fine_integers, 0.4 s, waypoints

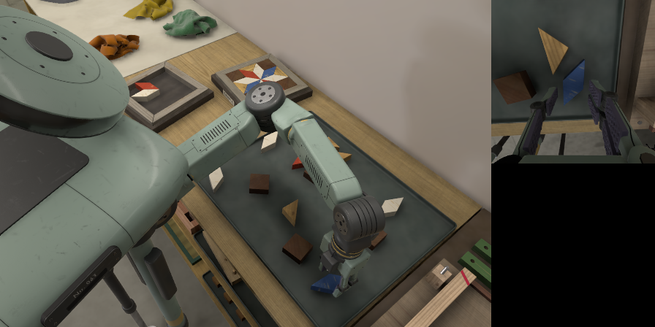R 345 -436 66, 0 1 -100, -41 -91 -1, 51. Base. Camera -64 -473 882, 54 36 -76, 55 -83 -1
34513,-43575,6646,-30626,6522,52,5105,0,0,0

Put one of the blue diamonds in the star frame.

34670,-43626,3710,-30721,6561,53,5106,2,2,0
